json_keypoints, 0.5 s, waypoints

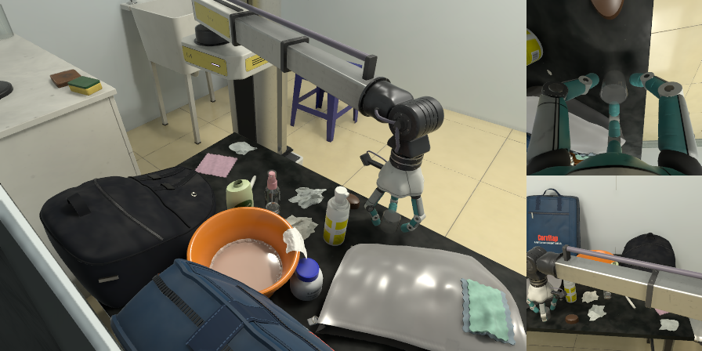R 360 940 782, 4 6 -100, -77 63 1, 52, tips 0 -34 147, 29 17 147, -30 17 147. Camera 920 1086 1343, -55 -53 -64, -67 74 -3
{"arm": {"points": [355.1, 933.2, 901.8, 387.5, 917.4, 781.8, 332.0, 962.8, 782.3], "thumb": [0.0, -33.9, 146.9], "index": [29.1, 16.9, 146.9], "middle": [-29.5, 17.1, 146.9]}}

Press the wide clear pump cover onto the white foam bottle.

{"arm": {"points": [355.0, 933.4, 902.3, 375.8, 927.2, 782.4, 343.5, 953.5, 782.7], "thumb": [0.0, -23.8, 146.9], "index": [20.9, 12.2, 147.0], "middle": [-19.6, 11.4, 147.0]}}
